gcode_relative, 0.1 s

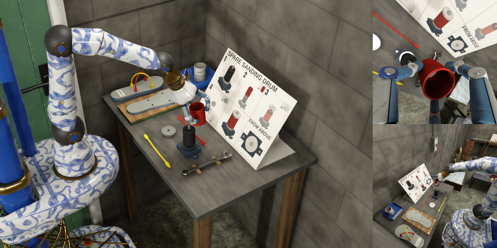R 489 -151 206, 45 -17 -87, 11 -96 25, 52, tips 0 -34 146, 26 16 145, -32 18 146. Base. Camera -240 -1244 1248, 41 65 -64, 85 -53 0

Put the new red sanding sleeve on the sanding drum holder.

G91 G1 X-2.4 Y6.0 Z-12.0 A0.1 B0.1 C1.4 S37.3
